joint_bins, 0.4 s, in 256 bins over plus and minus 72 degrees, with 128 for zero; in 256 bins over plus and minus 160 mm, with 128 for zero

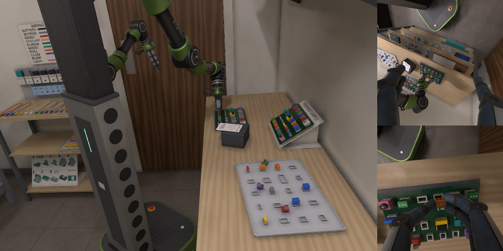R joints -10 27 45 -15 -105 -24, 546 -159 57, 6 4 -100, 82 57 7, 13, tips 0 -15 145, 12 15 146, -12 15 146. L joints 6 -3 130 0 -101 -132, 441 190 317, 0 -48 -88, 68 64 -36, 126, tips 0 75 145, 12 -74 147, -12 -74 147. Torso joints 801. Base. Camera -617 -991 679, 66 61 -44, 64 -76 -10

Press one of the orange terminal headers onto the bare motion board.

128 128 128 128 128 128 1 128 128 128 128 128 128 128 128 128 128 128 128 128 128 128 255 128 128 128 128 128 128 128 128 128 128 128 128 128
